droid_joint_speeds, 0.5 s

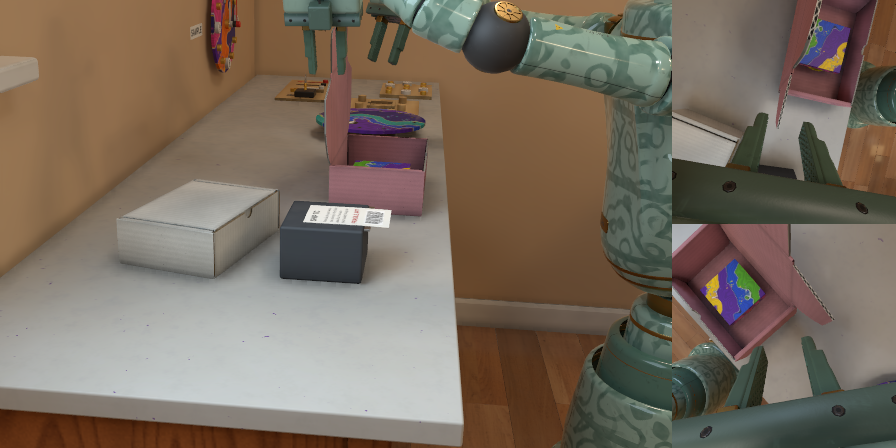R joints 101 41 -59 95 131 -117 34, 571 -171 1072, 24 35 -91, 86 -51 3, 36. L joints 110 17 -57 44 148 -146 0, 640 164 1099, -4 -33 -94, -100 2 3, 33. Torso joints 231. Base. Camera 490 1455 1285, 9 -94 -32, -99 -11 3

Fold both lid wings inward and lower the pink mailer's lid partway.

[0.30, -0.58, -0.09, -1.36, 0.54, -0.73, -1.00, 0.70, 0.01, -0.01, 0.00, -0.03, 0.01, -0.01, -0.01, 0.70, 0.000, 0.000, 0.000, 0.000]
